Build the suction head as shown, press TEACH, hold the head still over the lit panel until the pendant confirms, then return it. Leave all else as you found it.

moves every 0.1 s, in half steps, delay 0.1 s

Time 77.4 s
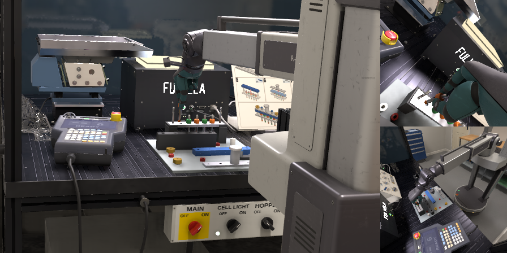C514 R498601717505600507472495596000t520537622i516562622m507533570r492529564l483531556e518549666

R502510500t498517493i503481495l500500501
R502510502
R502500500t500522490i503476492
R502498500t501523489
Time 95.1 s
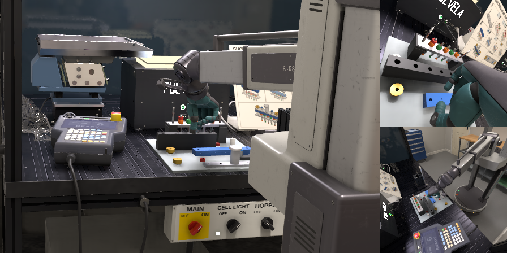C514 R512615683507600498532500595009t518528604i518567605m506536587r492531578l482532570e515560638

R519524443497514495500
R514516462
R507508483498504498500
R505504495
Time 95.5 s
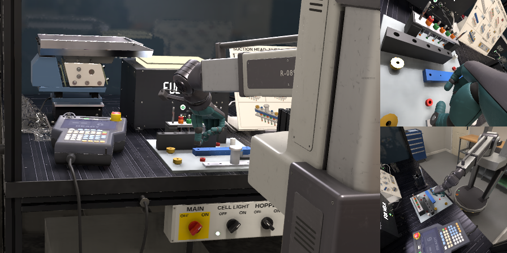C514 R515619671509600496540500592009t518528604i518567605m506536587r492531578l482532570e516563627

hold
hold
R502520502
R504538503
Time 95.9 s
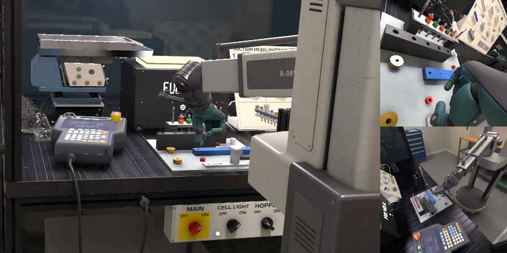C514 R516620671509599496541500591009t518528604i518567605m506536587r492531578l482532570e516564626

R504544503
R502540502
R502532502
R502520502
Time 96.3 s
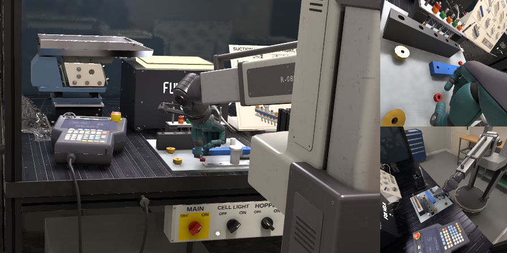C514 R516628672510599496541500591009t518528604i518567605m506536587r492531578l482532570e516571627

R502510500
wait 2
Rt500502500i500498500
Rt500505500i501495500
hold
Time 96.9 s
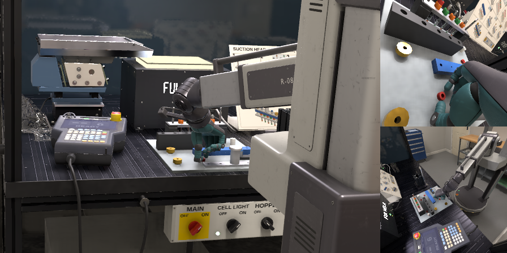C514 R516630671510599496541500591008t518528604i518567605m506536587r492531578l482532570e516573627

Ri501495499
Rt500502500i501495499
Rt500502500i501495499
Rt499502500i500495499
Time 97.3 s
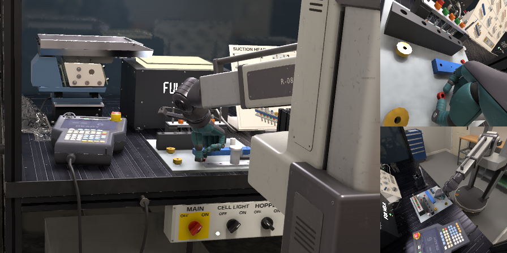C514 R516630671510599496541500591001t518533604i519561605m506536587r492531578l482532570e516573627

Rt499503500i500495499
Rt500499499i500499499
Rt501502498i501498498m500500499r500500499l500500499
Rt501504497i501496497m500498496r500499496l501499497
